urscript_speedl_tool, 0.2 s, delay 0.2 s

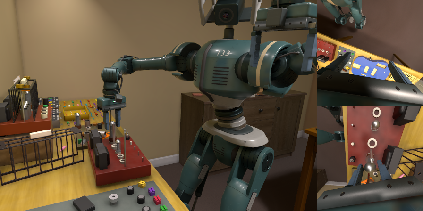R -186 319 889, 0 100 0, -73 0 -69, 42. L 273 28 519, 0 100 0, 56 0 -83, 110. Base. Camera 437, 1 25 97, 100 -2 0

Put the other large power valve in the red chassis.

speedl(in_tool([-0.035, 0.000, -0.189, 0.00, 0.00, 0.00]), a=5) # right
rq_move(159) # right
speedl(in_tool([0.000, 0.000, 0.000, 0.00, 0.00, 0.00]), a=5) # left
rq_move(0) # left
set_base([0.000, 0.000, 0.00])
